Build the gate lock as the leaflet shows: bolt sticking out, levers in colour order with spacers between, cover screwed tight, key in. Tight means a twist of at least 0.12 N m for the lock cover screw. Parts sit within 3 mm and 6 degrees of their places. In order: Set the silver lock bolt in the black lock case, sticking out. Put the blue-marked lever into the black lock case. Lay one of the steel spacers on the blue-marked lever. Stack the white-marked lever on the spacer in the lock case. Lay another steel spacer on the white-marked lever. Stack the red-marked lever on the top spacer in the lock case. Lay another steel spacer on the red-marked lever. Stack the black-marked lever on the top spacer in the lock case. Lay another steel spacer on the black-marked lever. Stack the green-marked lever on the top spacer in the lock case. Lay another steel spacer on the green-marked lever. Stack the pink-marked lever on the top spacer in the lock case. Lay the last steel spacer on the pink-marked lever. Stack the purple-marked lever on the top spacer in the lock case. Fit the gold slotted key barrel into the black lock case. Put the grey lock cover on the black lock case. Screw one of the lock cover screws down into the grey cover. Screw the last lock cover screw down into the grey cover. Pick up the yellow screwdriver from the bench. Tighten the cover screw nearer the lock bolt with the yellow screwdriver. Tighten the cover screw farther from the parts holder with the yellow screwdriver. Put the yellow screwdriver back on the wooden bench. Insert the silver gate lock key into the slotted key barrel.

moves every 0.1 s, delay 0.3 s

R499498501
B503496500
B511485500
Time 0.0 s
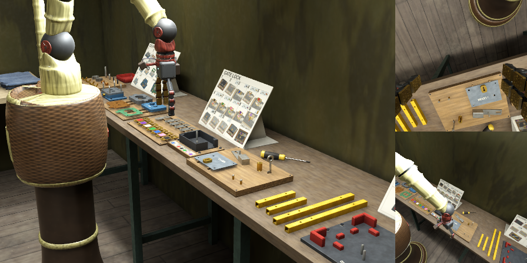C519 R470626679500600500473500596132e406483717

B520472500
B526464500
R503502495 B527464500
B522471500
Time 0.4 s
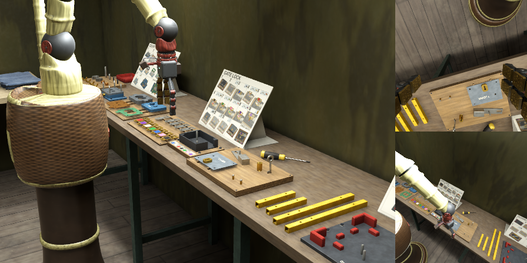C519 R474625676500600499473501596132e411484713

B512484500
hold
hold
hold
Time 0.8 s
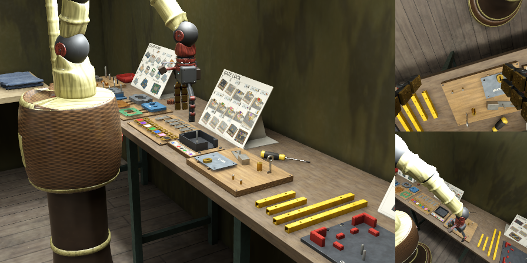C519 R489628665499600501473499596132e422484705

hold
hold
hold
hold
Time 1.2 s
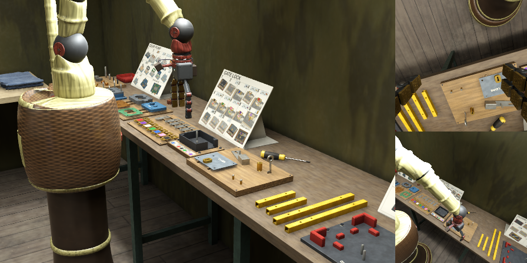C519 R485625667500600500473500596132e422483705

hold
hold
hold
R506504506500500500460
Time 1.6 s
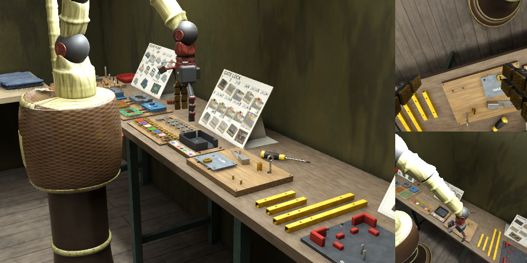C519 R487627666500600500473500596132e422483704

R514510513500500500460
R524517522500501500460
R530521530
R535524536500501500460
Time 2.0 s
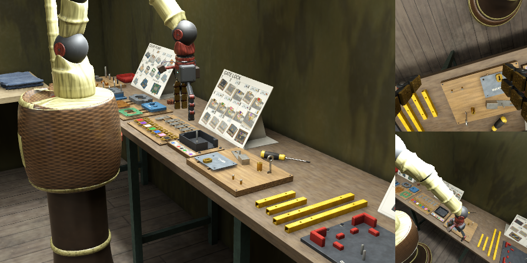C519 R488627668500600500473500596132e423484704

R538526538500501499460
R540527539500501499460
R539528538500501499460
R539528538
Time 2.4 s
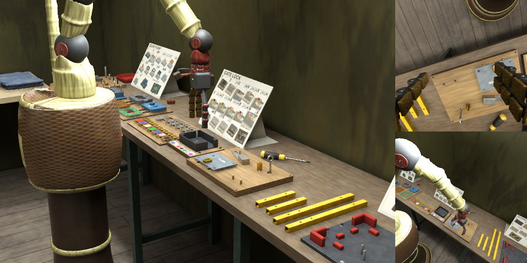C519 R504638681499600500475500597103e438492708

R540528538501501498500
R540528539501501498500
R540527539
R540527538500501499500
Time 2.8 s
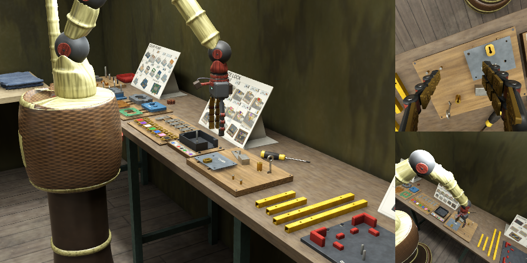C519 R520651697499600499477500597066e452503713

R538528536
R529533529500501499500
R519535520
R510529510
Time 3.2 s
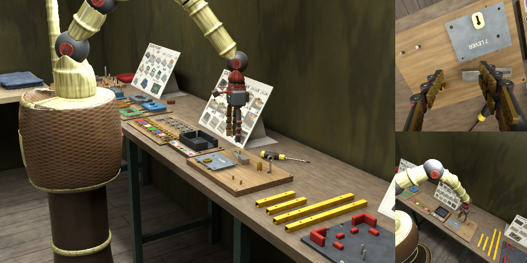C519 R537663712499600499478500598063e466516721

R504520503
R500509500
R498502500
hold
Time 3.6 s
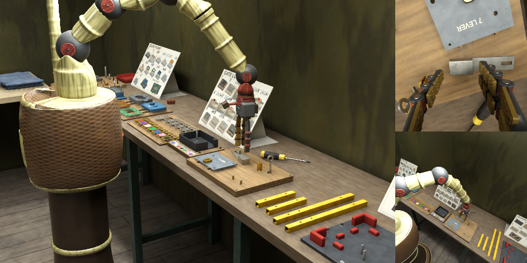C519 R542675717499600499478500598063e472527723

hold
hold
hold
hold
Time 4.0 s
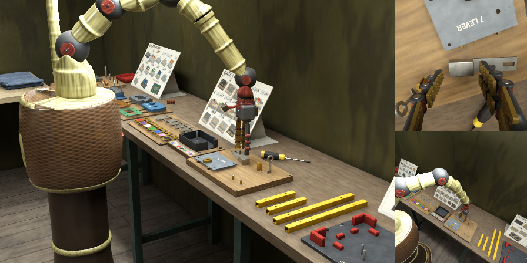C519 R542676717500600500478500598063e473527723

R498497501
hold
R498497501
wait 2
R499504500500500499497
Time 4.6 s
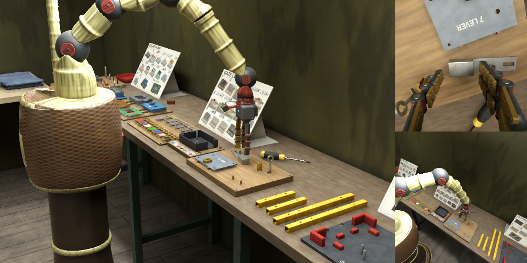C519 R542676717500600500478500598063e473527723

R499510500
R499515501
R500515501500500500500
R499514501
R499512500
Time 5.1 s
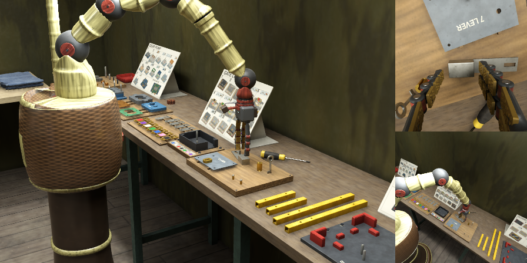C519 R542678717500600500478500598063e473529723

hold
hold
R499498501
R498499501500500500480
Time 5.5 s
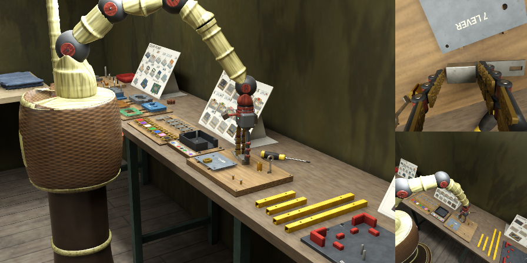C519 R542685717500600500478500598060e476534723

hold
hold
hold
hold
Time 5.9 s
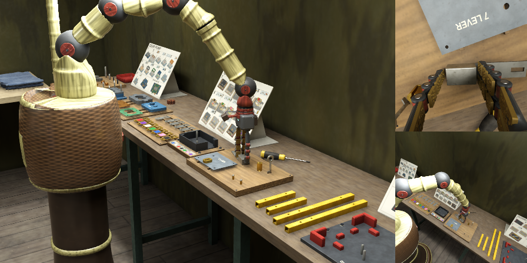C519 R542686717500600500478500598060e476534723

hold
hold
hold
hold
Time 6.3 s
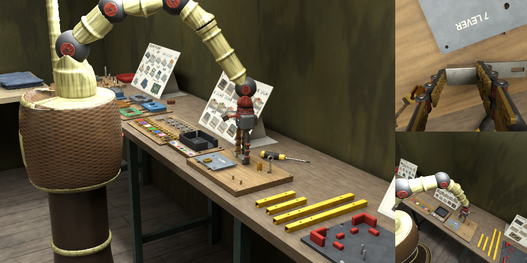C519 R542686717500600500478500598052e476534723

hold
hold
hold
R499489501
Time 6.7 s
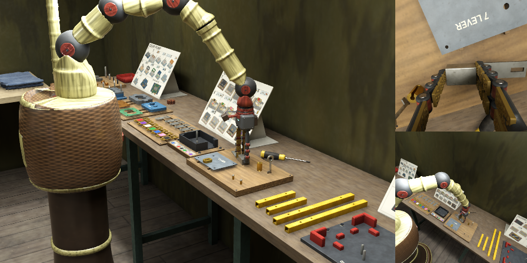C519 R542686717500600500478500598051e476534723

R499479501
R498466503
R494461506500499500500
R486467517500497500500
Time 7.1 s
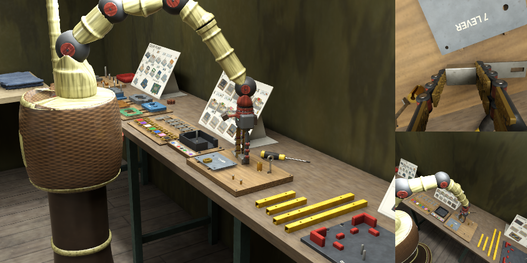C519 R542683717500600500478500598051e475532723

R479478528500494500500
R470490540500492500500
R466494547501491500500
R462497550501490501500
